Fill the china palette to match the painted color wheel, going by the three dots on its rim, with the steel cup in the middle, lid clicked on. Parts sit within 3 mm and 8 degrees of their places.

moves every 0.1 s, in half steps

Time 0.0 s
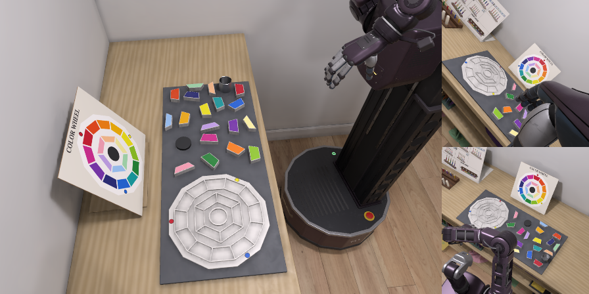C554 R578635402500600500403500475081t513490603i518589604m503590605r489590602l476588586e577575470

hold
B503502502
B512508507
B523517513
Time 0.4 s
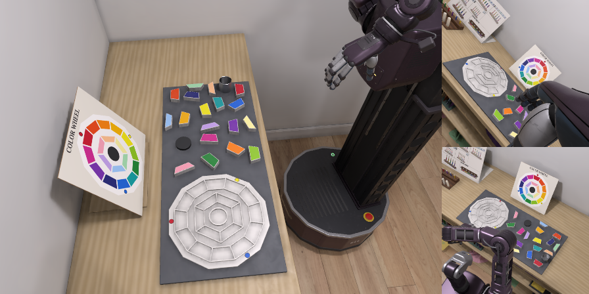C554 R577634399500600499403499474081t513490603i518589604m503590605r489590602l476588586e575575467

B534525519
B542531524
R497502493 B548536528
B549537529
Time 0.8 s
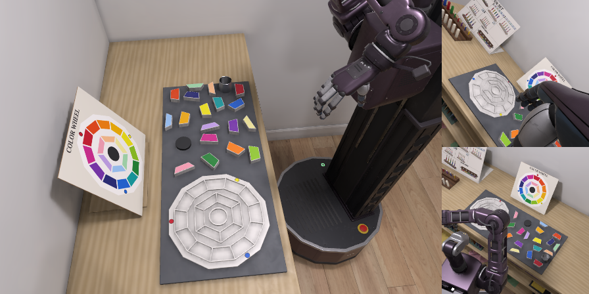C554 R566635375500600500406500467081t513490603i518589604m503590605r489590602l476588586e562575446

B549537529
B545534526
B539529522
B529521517
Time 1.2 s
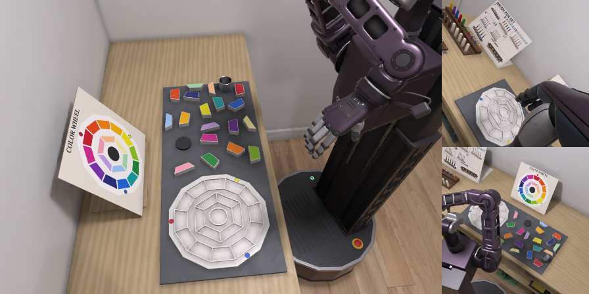C554 R558635351500600500408500460081t513490603i518589604m503590605r489590602l476588586e548575422

B519513511
B508505505
hold
hold
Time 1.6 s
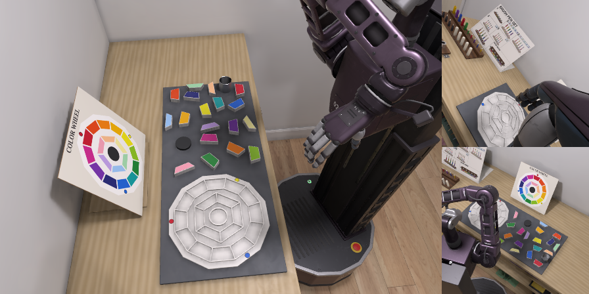C554 R558635349500600500409500459081t513490603i518589604m503590605r489590602l476588586e545574415

hold
hold
hold
hold
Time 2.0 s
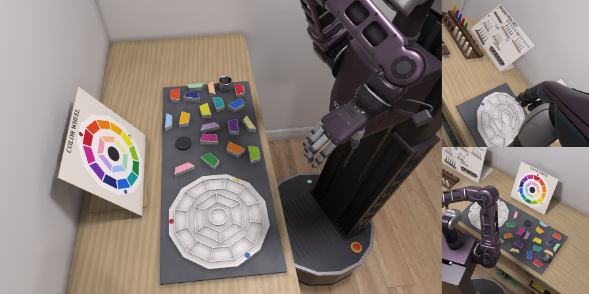C554 R557635348500600500409500459081t513490603i518589604m503590605r489590602l476588586e545575415

hold
hold
R500490500e500490500
R500476500e500474500
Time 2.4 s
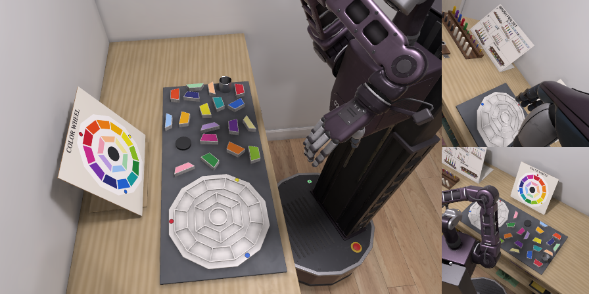C554 R557634348500600500409500459081t513490603i518589604m503590605r489590602l476588586e545574415

R502458499e500458500
R502446499e501452502
R502442499e501452502
R502448499e501454502
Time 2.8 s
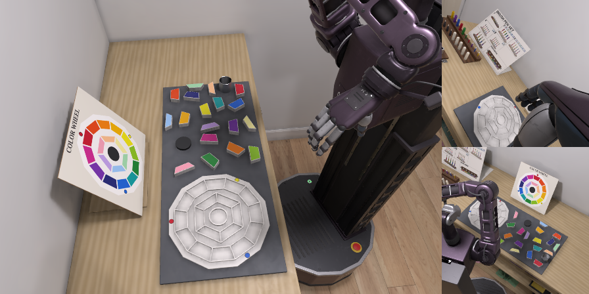C554 R557623349500600500409500459081t513490603i518589604m503590605r489590602l476588586e545566416

R502452499e500454500
R501454497e500454500
R499454498e500454500
R500456500e500454500
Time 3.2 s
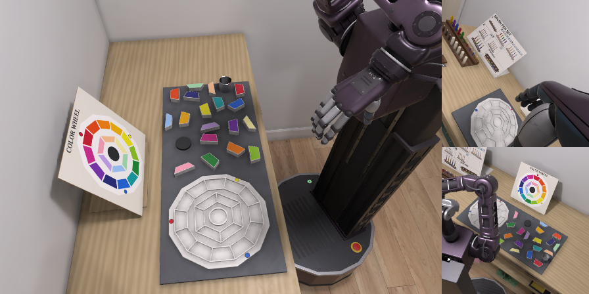C554 R557614348500600500409500459081t513490603i518589604m503590605r489590602l476588586e545557416

R500462500e499456498
R502474499e498462496
hold
hold
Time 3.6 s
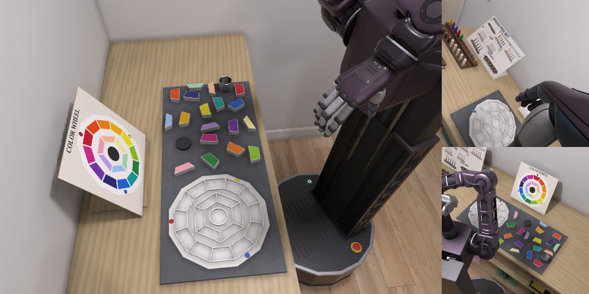C554 R557610348500600500409500459081t513490603i518589604m503590605r489590602l476588586e545550415

hold
hold
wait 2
Rr500495501l500499500
Ri501500500m501500500r500472498l501485506
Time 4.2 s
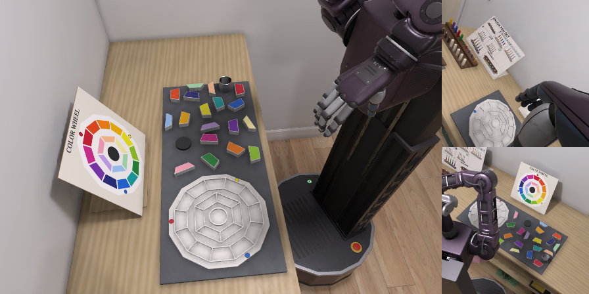C554 R557610348500600500409500459081t513490603i518589604m503590605r489589602l476588586e545550415

Ri502500500m502500500r501448478l504459500
Rr502452460l506447479
Rr501472457l504461462
Rr501492475l502484464
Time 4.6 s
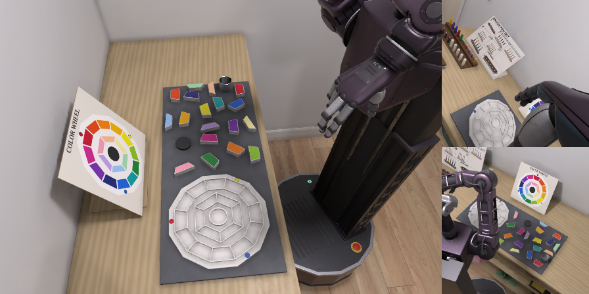C554 R557610348500600500409500459081t513490603i520589604m505590605r491534567l482534570e545550415

Rr501499492l500499482
Rr500500498l500500494
R500502500499500498500r500501497l500500498
R501506502497506490500
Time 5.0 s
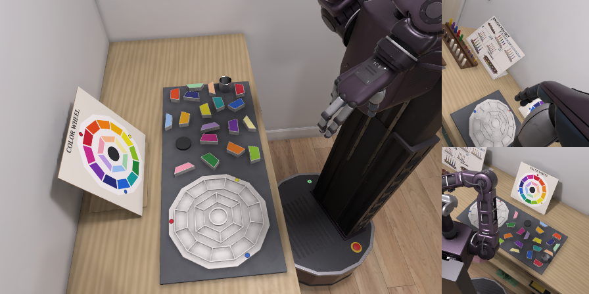C554 R557610348500600500409500459081t513489603i520589604m505590605r492534558l482532551e545550415

R501514506494516474500r500500498e480506514
R502522508488530452500e466510525
R502530513481546429500e448518539
R503530512477566407500e429528550
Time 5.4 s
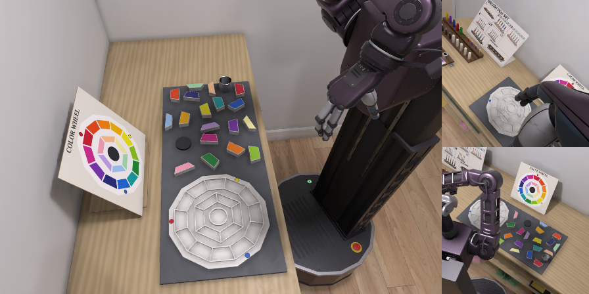C554 R559614350528596490406525475081t513489603i520589604m505590605r492534556l482532551e538552420

R502524508478586389500e419540561
R491512500480606370500e413554573
R470498492485628354500e411570587
R436490486492648340500e412582598
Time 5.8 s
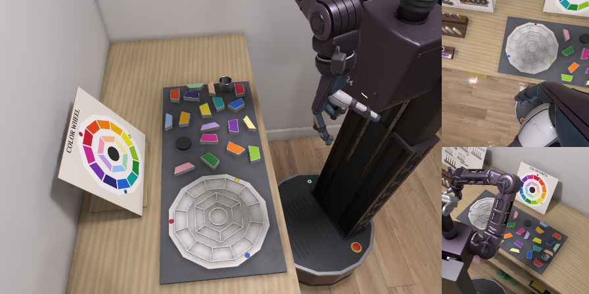C554 R559616349567556451442580513081t513489603i520589604m505590605r492534556l482532550e522561433

R393496489503660330500e421594604
R348520502514668322500e434604612
R314558528523670318500
R300604563530672317500
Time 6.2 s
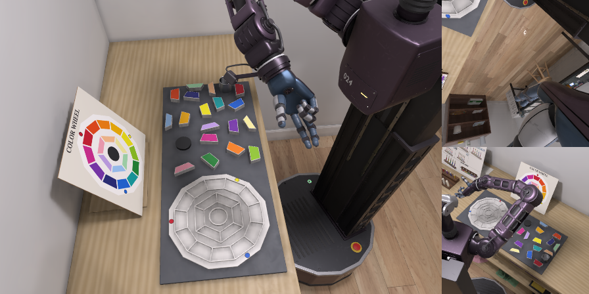C554 R529617347496508400579561502081t513489603i520589604m505590605r492534556l482532550e509580453

R310650603532670322500
R345684639535662332500
R393702665534654344500
R447700676535640361500
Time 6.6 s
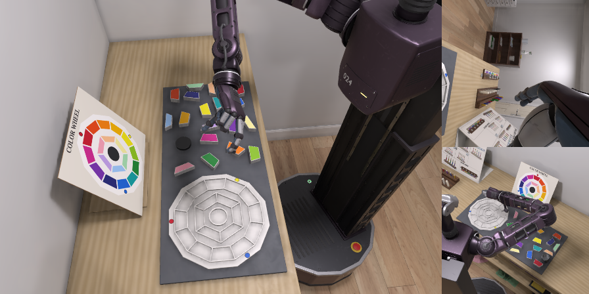C554 R496652373449570450551478417081t513489603i520589604m505590605r492534556l482532550e509599474

R493680670535624383500
R523646649533602407500
R537608618528578429500
R535572581521554452500
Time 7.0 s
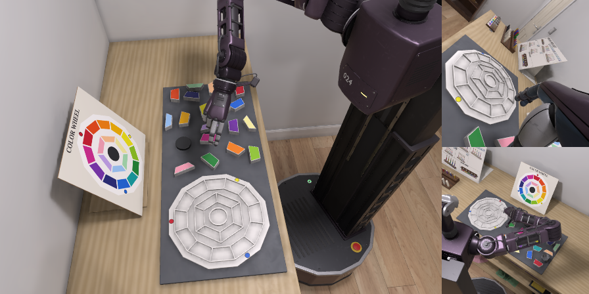C554 R498683404489599494469491405081t513489603i520589604m505590605r492534556l482532550e515610488

R523536542512528474500
hold
R502500499502502499500
hold
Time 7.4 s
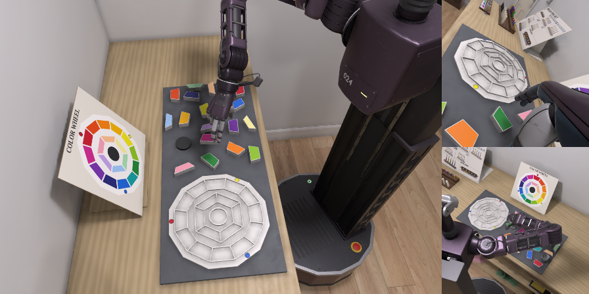C554 R501688410500600500456500410081t513489603i520589604m505590605r492534556l482532550e516611490

hold
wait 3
R503498496
hold
hold
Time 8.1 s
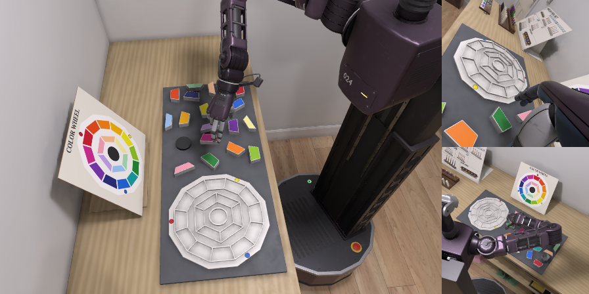C554 R501688410500600500456500410081t513489603i520589604m505590605r492534556l482532550e516611489

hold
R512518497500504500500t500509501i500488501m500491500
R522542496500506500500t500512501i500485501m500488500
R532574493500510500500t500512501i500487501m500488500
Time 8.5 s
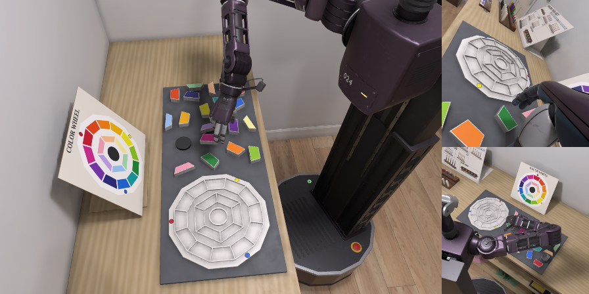C554 R504693409500600500454500411067t513499605i520577605m505580605r492534556l482532550e516614489

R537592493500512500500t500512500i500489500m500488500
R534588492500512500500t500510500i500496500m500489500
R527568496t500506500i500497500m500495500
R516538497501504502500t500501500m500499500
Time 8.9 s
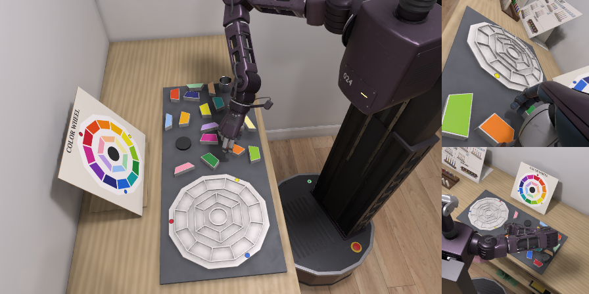C554 R509708409500600500449500414049t513509605i520570606m505570605r492534556l482532550e515628486

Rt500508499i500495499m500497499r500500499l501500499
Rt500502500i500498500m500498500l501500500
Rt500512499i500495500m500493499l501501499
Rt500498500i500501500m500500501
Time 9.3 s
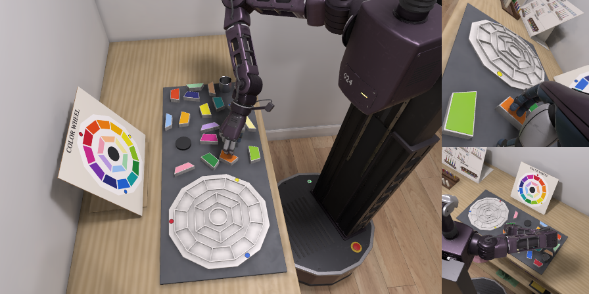C554 R510709408500600500448500415038t513515604i520567606m505566605r492534555l482533550e515629485

R498500496
R494504492l500500501
R493512490m500501500r500500501
R496526495
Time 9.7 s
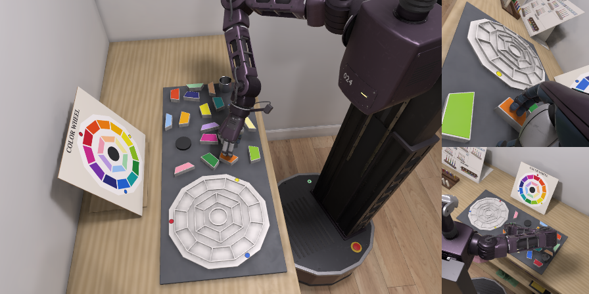C554 R509710407500600500448500414044t513511604i520568605m505568605r492534555l482533550e514630484

R499528498
hold
hold
R502522504i501501501
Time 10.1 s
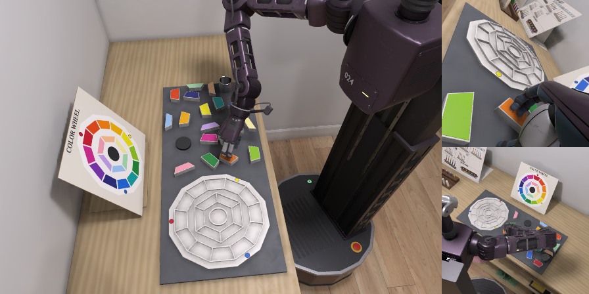C554 R508711407498600498448498414044t513511604i519567604m505566604r492534556l482533550e515631484

Rm501503501
R502516504
R504494503m501504502
R503470501i501501502
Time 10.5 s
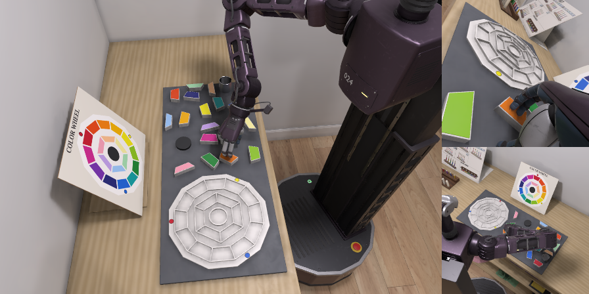C554 R509711407499600499448498415045t513511604i520569605m506568605r492534556l482533550e515631485

R501466497504498498500
Ri500499500m499499500
Rm499498499
Ri499499499
hold
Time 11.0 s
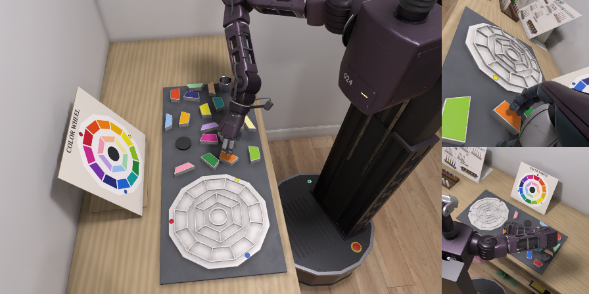C554 R509706407500600500449500414045t513511604i520568606m505568605r492534556l482533550e514628485

R497496490
R490488474500502500500
R483496464
R481516460500502500500
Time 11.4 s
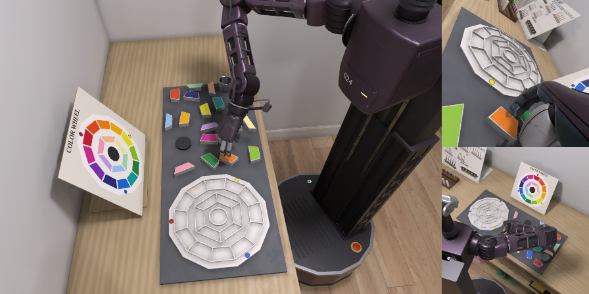C554 R507705404500600500448500415045t513511604i520568605m505568605r492534556l482533550e512628482

R488526470500502500500
R495518485
R500506496
hold
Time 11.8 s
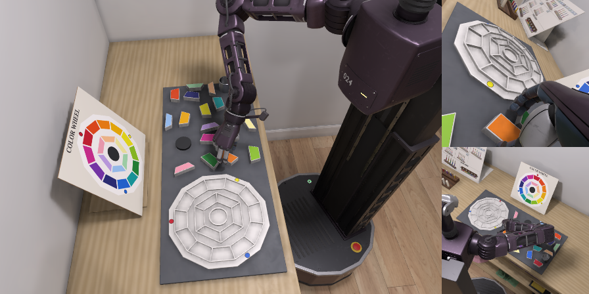C554 R505709400500600500447500415045t513511604i520568605m505568605r492534556l482533550e511631478

hold
R501518497
R499532498500498500500
R500530500
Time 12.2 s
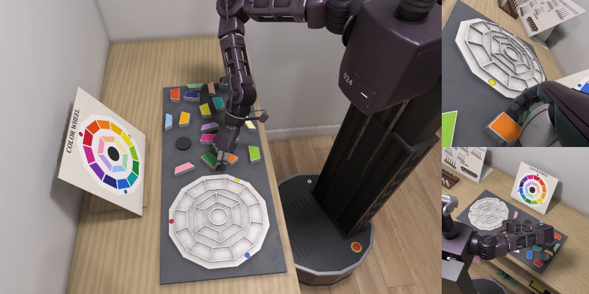C554 R505712400500600500448500415045t513511604i520568605m505568605r492534556l482533550e511633477

hold
hold
hold
Rt500506500i500494500m500494500
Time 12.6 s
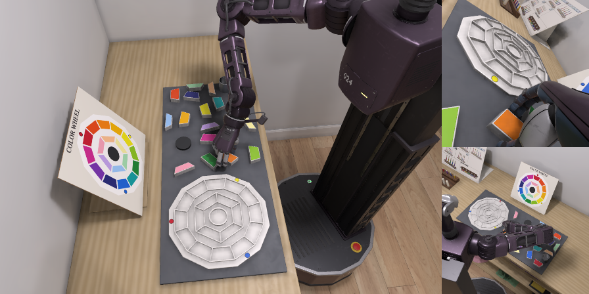C554 R505713400500600500448500415045t513511604i520568605m505568605r492534556l482533550e511633477

Rt500512500i500488500m500488500
Ri500488500m500488500
Rt500501500i500499500m500499500
Rt500506499i500498499m500499499r500500498l500500499
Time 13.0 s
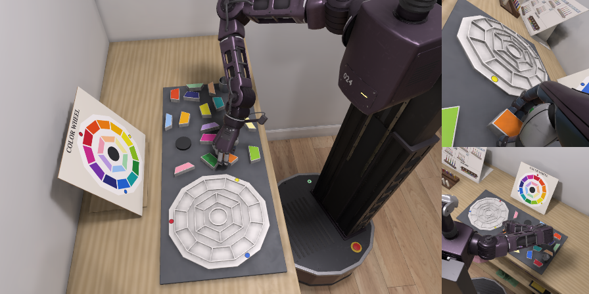C554 R505713400500600500448500415030t512517605i520560606m505560606r492534556l482533550e511633477

Rt501511497i499496498m500497498l500500498
Rt501513497i499494498m500494498r500500497
Rt501513497i499492498m500493498l501500498
R502492499t501512498r500500498l501500498
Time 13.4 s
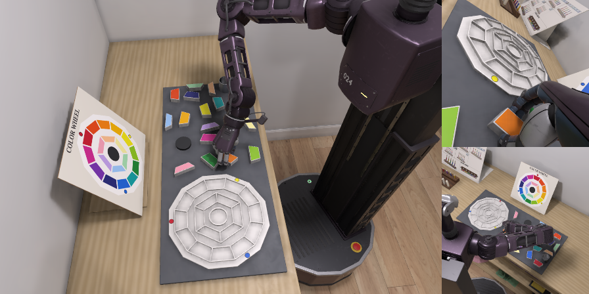C554 R505713400500600500448500415027t513520604i520559605m505559605r492534553l482533548e511633477

R502470499r500500498e496478502
R500448496502498499500r500500498l500500498e491456504
R489442481511482495500
R476454465520462490500t501513497i500494499r500500498l500500498e460418435
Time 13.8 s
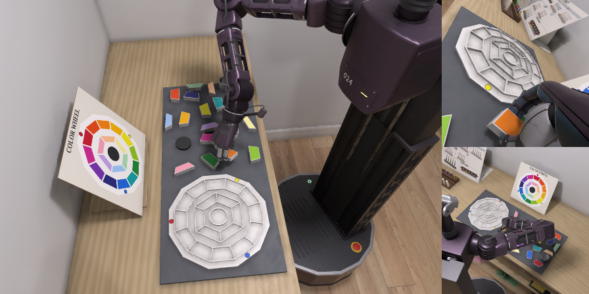C554 R504705399502600504454504411027t513519604i520559605m505559605r492533551l482533546e509626476

R467470454522450491500e457416410
R465484450521448492500
R465492455520448495500r500501498l500501498e473428384
R462492454513448500500e484470412
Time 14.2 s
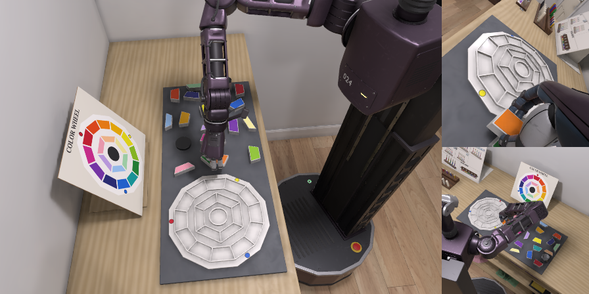C554 R497702391503598517483518403027t513519604i520559605m505559605r492534549l482533545e502611456

R464494453507446501500e493522459
R466498452500444500500e498562481
R461502448492436497500t502513497r500501499l500501499e503594488
R453504443482426495500
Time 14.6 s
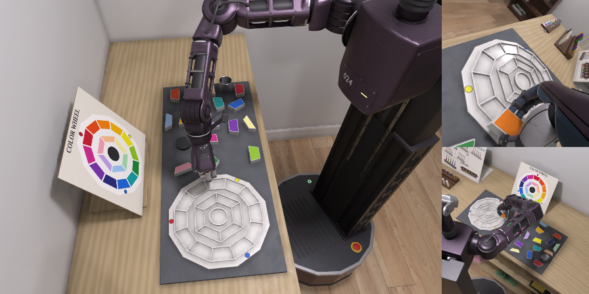C554 R488702380496598517526518405027t513519604i520559605m505559605r492535548l482535543e501620449

R454514447473428491500
R464528457472442487500
R480526476478466491500
R493514490
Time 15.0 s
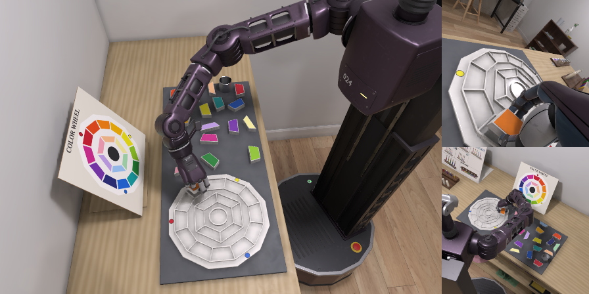C554 R482706373500600500557500418027t513519604i520559605m505559605r492535547l482535543e504637439

hold
hold
hold
R500502500
R503506501500498500500
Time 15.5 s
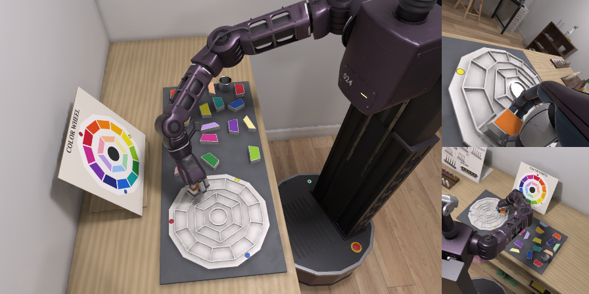C554 R482706373500600500557500418027t513519604i520559605m505559605r492535547l482535543e504637438

R503510501
R504510500
R503510501
R502512499
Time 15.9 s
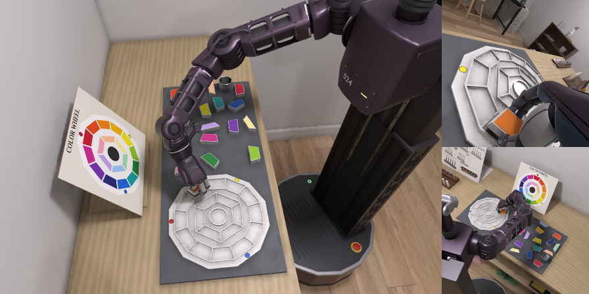C554 R482709373500600500558500418027t513519604i520559605m505559605r492535547l482535543e505639437

R502512499
R504512498
R502512499
R502510499
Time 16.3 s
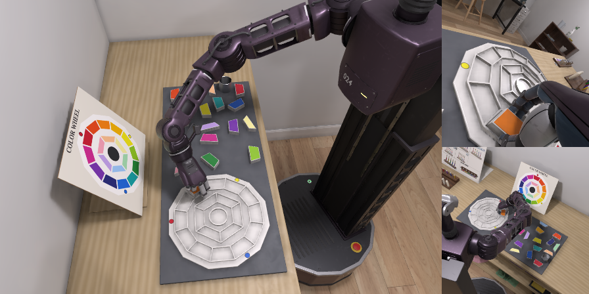C554 R482711373500600499558500418027t513519604i520559605m505559605r492535547l482535543e505641436

hold
hold
Rt500510498i499495499m500497499r500501500
R502502499t500503500i500498500m500499500
Rt500499500i500501500m500501500r500499500
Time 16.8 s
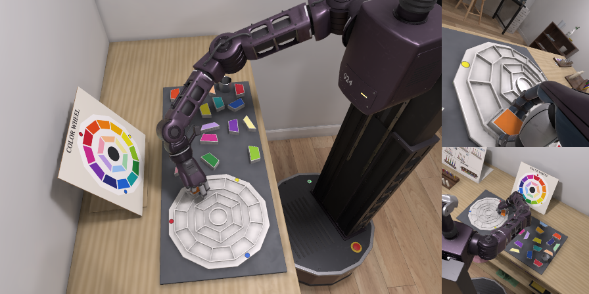C554 R482712373500600499558499418028t513519605i520559605m505559604r492536547l482535543e505641436

R502500499t500497500i500503500m500503500r500499500
R503486501t500496500i500506500m500506500
R504468505502498499500t500493500i500509500m500510501r500500503l500499503
R515458526500486500500i500506500m500507501r500499503
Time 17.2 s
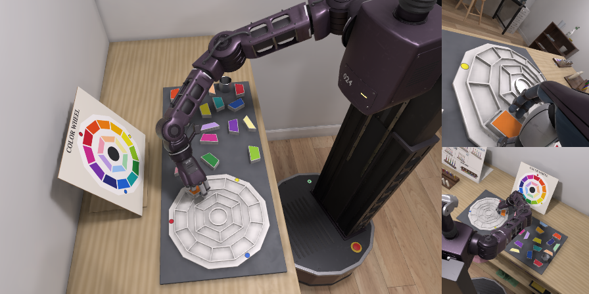C554 R482709373500600500558500418038t513514605i520564605m506564605r492535548l482535543e505639437

R529464555500472500500t500496500r500499506l500498505e489468556
R542478588500458500500l500499502
R553490610500448500500
R558498621500440500500r500500503l501500503
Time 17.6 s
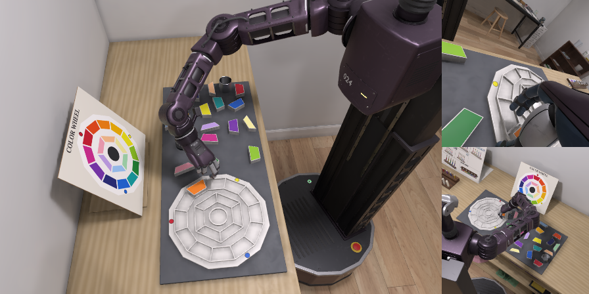C554 R489705388499600500576500435045t513510605i520568605m506568605r492534553l481533547e504635451

R561498622502440499500l501500501e510482582
R561500622502438499500t499501500l500500501e511474573
R559500623502438499500l500500501e509458565
R559500623501440497500e512456561
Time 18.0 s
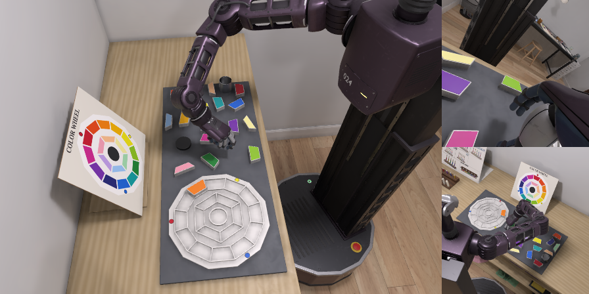C554 R500705411499600499595501470045t513511605i520568605m506568605r492534555l482533548e505630466

R557502619501442497500e513456556
R549514598501452497500l500500501e514478542
R536528569502464499500
R520524537502480499500
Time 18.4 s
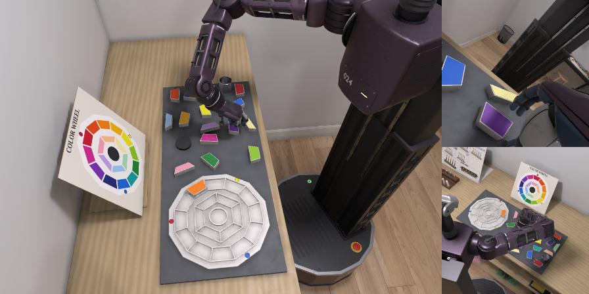C554 R508706429500600499600500499044t512511605i520568605m506568605r492534556l482533550e508624475

R509512514
hold
hold
hold
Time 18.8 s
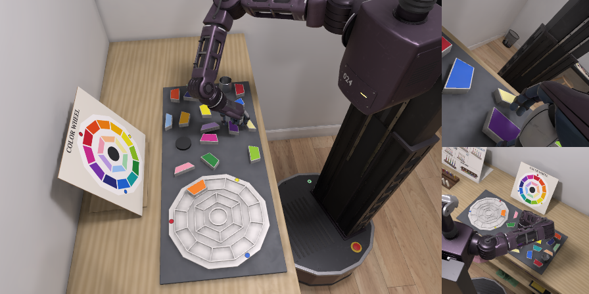C554 R509709433500600500600500505044t512511605i520568605m506568605r492534556l482533550e508625475

R502518499
R503534501
R503530501500502500500
hold
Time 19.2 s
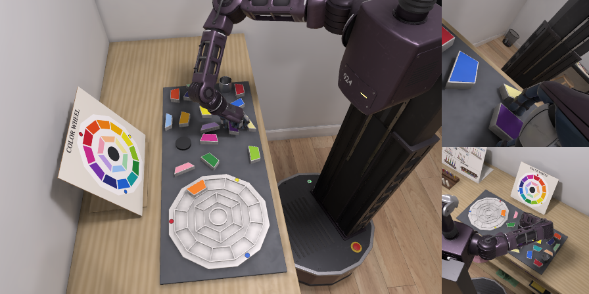C554 R509714433500600500600500505044t512511605i520568605m506568605r492534556l482533550e508628474

hold
hold
hold
Rt500506500i500494500m500494500
Rt500512500i500488500m500488500
